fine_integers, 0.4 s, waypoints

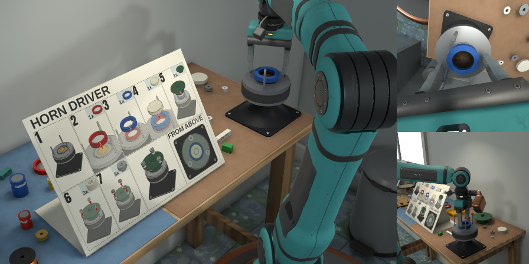R 372 -188 153, 0 0 -100, 78 63 0, 79. Base. Camera -501 712 818, 65 -50 -58, -61 -79 0
37161,-18760,15260,13518,28353,-40,7916,0,0,0

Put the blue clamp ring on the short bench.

37161,-18760,13660,13338,28443,-2,7916,-47,-79,0
